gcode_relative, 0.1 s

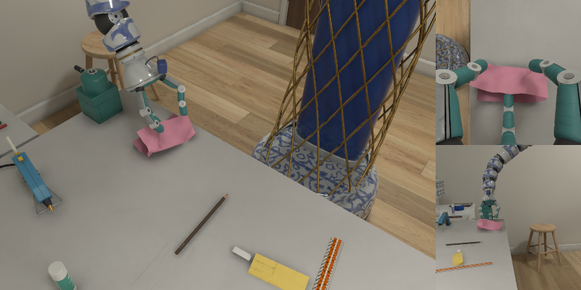R 702 -134 75, 0 56 -83, 86 -43 -28, 70, tips 0 -43 147, 37 21 147, -37 22 147. Camera 1129 370 618, -56 -46 -69, -64 77 1

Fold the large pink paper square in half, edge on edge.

G91 G1 X-0.2 Y1.2 Z1.7 A-1.1 B0.0 C0.2 S70.0
